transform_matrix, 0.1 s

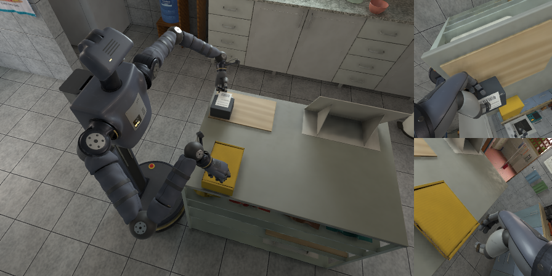R 507 -111 1041, -5 -8 -100, 97 24 -7, 28, tips 15 25 124, 23 68 125, 6 69 126, -10 40 67, -22 39 60. L 411 475 953, 34 -94 0, 0 0 100, 9, tips 15 -29 125, 16 -64 125, 6 -44 75, -10 -40 66, -21 -39 60. Base. Camera 586 -565 2002, -15 54 -83, 96 28 1
right matrix: -0.240 0.970 -0.047 0.507 0.968 0.236 -0.082 -0.111 -0.068 -0.066 -0.995 1.041; gripper: 0.028; thumb: 0.015 0.025 0.124; index: 0.023 0.068 0.125; middle: 0.006 0.069 0.126; ring: -0.010 0.040 0.067; little: -0.022 0.039 0.060
left matrix: 0.941 0.001 0.339 0.411 0.339 0.004 -0.941 0.475 -0.002 1.000 0.003 0.953; gripper: 0.009; thumb: 0.015 -0.029 0.125; index: 0.016 -0.064 0.125; middle: 0.006 -0.044 0.075; ring: -0.010 -0.040 0.066; little: -0.021 -0.039 0.060
base: 0.000 0.000 0.000

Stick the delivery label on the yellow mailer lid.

right index: 0.024 0.068 0.125; little: -0.021 0.038 0.059
left matrix: 0.938 0.001 0.347 0.412 0.347 0.004 -0.938 0.472 -0.002 1.000 0.003 0.953; gripper: 0.011; thumb: 0.015 -0.028 0.125; index: 0.016 -0.065 0.126; ring: -0.010 -0.040 0.067
